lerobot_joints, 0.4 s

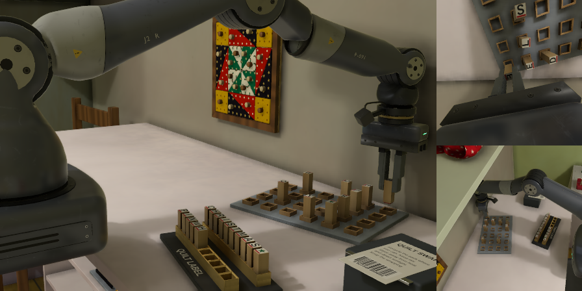R joints 8 80 25 0 76 -24, 724 -97 66, 0 0 -100, -26 96 0, 15. Torso joints 580. Base. Camera -77 -730 351, 53 82 -21, 84 -54 1
{"j1.pos": 8.4, "j2.pos": 79.9, "j3.pos": 24.7, "j4.pos": 0.1, "j5.pos": 75.7, "j6.pos": -23.7, "grip.pos": 14, "t1.pos": 579.8, "forward.pos": 0.0, "left.pos": 0.0, "turn_left.pos": 0.0}

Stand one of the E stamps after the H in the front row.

{"j1.pos": 8.9, "j2.pos": 70.5, "j3.pos": 36.6, "j4.pos": 0.0, "j5.pos": 73.1, "j6.pos": -15.8, "grip.pos": 0, "t1.pos": 579.8, "forward.pos": -0.2, "left.pos": 0.2, "turn_left.pos": 0.0}
